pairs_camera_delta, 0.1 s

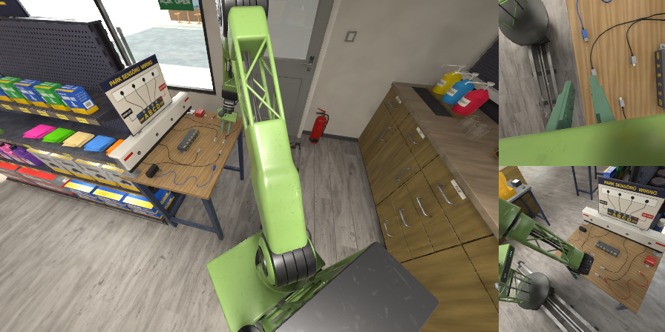R -146 -194 1003, -20 87 45, -97 -22 1, 27. Base. Camera 1652, 0 -65 -76

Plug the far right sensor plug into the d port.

position x=-12 y=-8 z=+44 rotation rx=-7.8 ry=+0.7 rz=+2.4 | base forward=+0 left=+0 turn_left=+0.0
